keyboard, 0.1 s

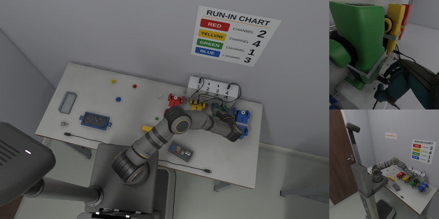R 292 1129 490, 44 52 73, -87 6 48, 12, tips 14 21 91, 15 55 91, 5 37 55. Base. Camera 1245, 0 92 38, 100 0 0

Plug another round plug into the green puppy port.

> a4 r5 s9 z12 thumb 0 -5 0 index 0 3 1 middle 0 -1 1
